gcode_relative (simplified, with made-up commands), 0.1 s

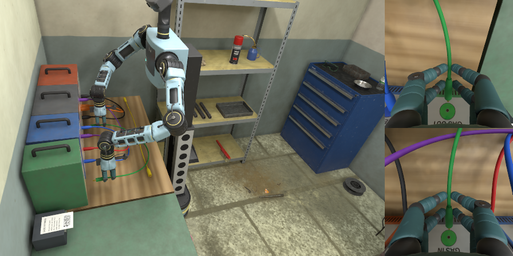R 396 -9 934, 2 0 -100, 2 100 0, 4, tips 19 -10 130, 19 10 130, -19 13 131, -19 -13 131. L 404 413 932, 3 0 -100, -4 100 0, 4, tips 18 11 130, 19 -9 130, -19 -13 131, -19 13 131. Base. Camera 457 1323 1916, -36 -72 -60, -93 35 13

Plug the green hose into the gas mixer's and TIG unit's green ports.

T1 G91 G1 X0.0 Y0.0 Z0.0 A0.0 B0.0 C0.0 S0.0
T2 G91 G1 X0.0 Y0.0 Z0.0 A0.0 B0.0 C0.0 S0.0
